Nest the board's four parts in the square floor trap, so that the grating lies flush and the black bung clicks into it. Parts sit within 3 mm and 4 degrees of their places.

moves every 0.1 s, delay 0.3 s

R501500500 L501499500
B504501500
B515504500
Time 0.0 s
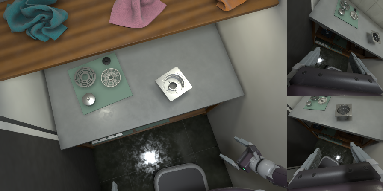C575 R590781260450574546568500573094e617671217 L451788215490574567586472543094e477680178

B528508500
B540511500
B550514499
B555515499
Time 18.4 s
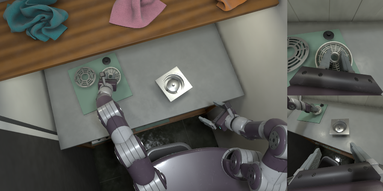C575 R569781302451574546568500573094e596671259 L446827364503564577600500495029e463732288

Re500500499 L550490492500510499500e518484505
L553497491500510500500
L552500490500510500500
L552500490500510499500
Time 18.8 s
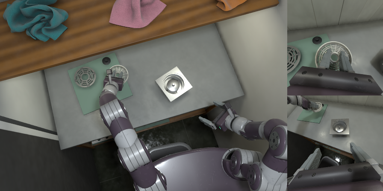C575 R569781302451574546568500573094e596671259 L461815361513564576598500482029e468718287

L553500490500510499500
L552500490500510500500
L552500489500511500500
L551500490500510500500
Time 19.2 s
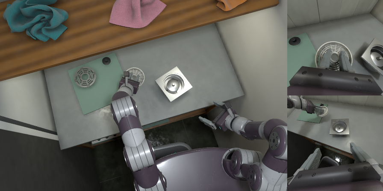C575 R569781302451574546568500573094e596671258 L484815358524564573595500469029e477715289

L551500490501510499500
L551500490500510499500
L548500490500509500500
L542500491500508500500
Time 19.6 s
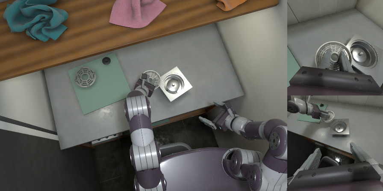C575 R569781302451574546568500573094e596671258 L506816354534564568589500455029e489714291

L532500493500506499500
L522499495500505499500
L514499496
L508499497501502500500
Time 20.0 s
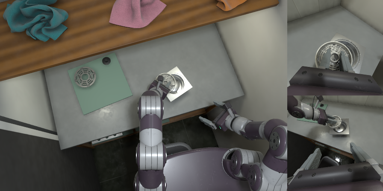C575 R569781302451574546568500573094e596671258 L526816351543564564583500444029e500714291

hold
L500498499500500500500
hold
L500499499
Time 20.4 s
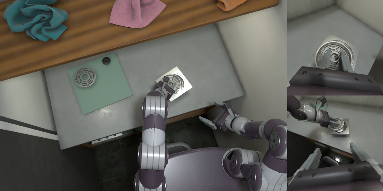C575 R569781302451574546568500573094e596671258 L532816349545564562580500441029e504714291

L501500499
L507501502
L513502505
L513504504
